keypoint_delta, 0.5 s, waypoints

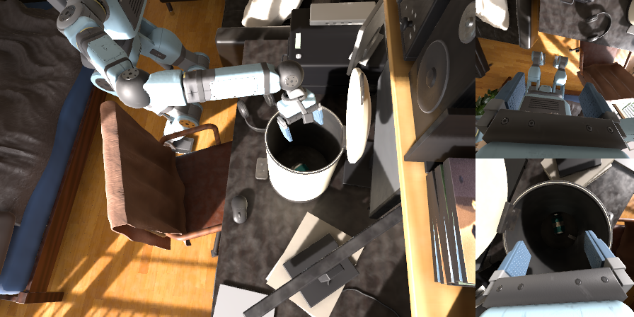R 81 833 439, 22 88 -43, -89 0 -46, 94. L -133 588 1040, 0 100 0, -11 0 -99, 94. Camera 1237, -12 92 38, 99 13 0

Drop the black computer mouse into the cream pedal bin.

R429468454483512498472508523 L500500500
